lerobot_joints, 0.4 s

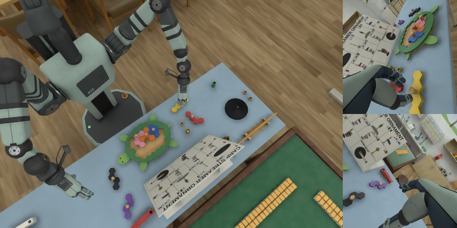R joints 170 -6 -36 118 -31 -20 -11, 459 -323 958, 0 0 -100, 100 0 0, 81, tips 13 -11 103, 20 89 104, 5 90 105, -8 33 56. L joints 155 34 -13 121 -14 -13 -73, 441 269 783, 1 0 -100, -69 73 -1, 26, tips 12 -20 105, 20 -58 105, 5 -59 105, -8 -34 55. Torso joints 551. Base. Camera 732 -116 1797, -25 27 -93, 73 68 0
{"right_j1.pos": 169.8, "right_j2.pos": -5.8, "right_j3.pos": -36.1, "right_j4.pos": 117.9, "right_j5.pos": -31.2, "right_j6.pos": -19.8, "right_j7.pos": -11.4, "right_grip.pos": 100, "right_thumb_x.pos": 12.6, "right_thumb_y.pos": -10.6, "right_thumb_z.pos": 103.2, "right_index_x.pos": 19.7, "right_index_y.pos": 88.9, "right_index_z.pos": 104.3, "right_middle_x.pos": 5.2, "right_middle_y.pos": 89.6, "right_middle_z.pos": 105.3, "right_ring_x.pos": -8.2, "right_ring_y.pos": 33.4, "right_ring_z.pos": 55.5, "left_j1.pos": 154.5, "left_j2.pos": 33.6, "left_j3.pos": -13.3, "left_j4.pos": 121.5, "left_j5.pos": -13.8, "left_j6.pos": -13.0, "left_j7.pos": -73.1, "left_grip.pos": 32, "left_thumb_x.pos": 12.4, "left_thumb_y.pos": -19.8, "left_thumb_z.pos": 104.7, "left_index_x.pos": 20.4, "left_index_y.pos": -58.4, "left_index_z.pos": 105.3, "left_middle_x.pos": 5.1, "left_middle_y.pos": -58.6, "left_middle_z.pos": 105.4, "left_ring_x.pos": -8.4, "left_ring_y.pos": -33.6, "left_ring_z.pos": 55.5, "t1.pos": 550.8, "forward.pos": 0.0, "left.pos": 0.0, "turn_left.pos": 0.0}

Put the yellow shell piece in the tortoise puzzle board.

{"right_j1.pos": 169.9, "right_j2.pos": -5.8, "right_j3.pos": -36.2, "right_j4.pos": 117.9, "right_j5.pos": -31.2, "right_j6.pos": -19.8, "right_j7.pos": -11.4, "right_grip.pos": 100, "right_thumb_x.pos": 12.5, "right_thumb_y.pos": -10.3, "right_thumb_z.pos": 103.3, "right_index_x.pos": 19.2, "right_index_y.pos": 89.0, "right_index_z.pos": 104.3, "right_middle_x.pos": 4.8, "right_middle_y.pos": 89.6, "right_middle_z.pos": 105.3, "right_ring_x.pos": -8.1, "right_ring_y.pos": 33.4, "right_ring_z.pos": 55.4, "left_j1.pos": 148.8, "left_j2.pos": 34.8, "left_j3.pos": -11.9, "left_j4.pos": 120.7, "left_j5.pos": -14.9, "left_j6.pos": -9.4, "left_j7.pos": -75.2, "left_grip.pos": 32, "left_thumb_x.pos": 12.6, "left_thumb_y.pos": -20.2, "left_thumb_z.pos": 104.7, "left_index_x.pos": 20.3, "left_index_y.pos": -58.5, "left_index_z.pos": 105.3, "left_middle_x.pos": 5.1, "left_middle_y.pos": -58.7, "left_middle_z.pos": 105.4, "left_ring_x.pos": -8.4, "left_ring_y.pos": -33.6, "left_ring_z.pos": 55.6, "t1.pos": 550.8, "forward.pos": 0.0, "left.pos": 0.1, "turn_left.pos": 0.0}
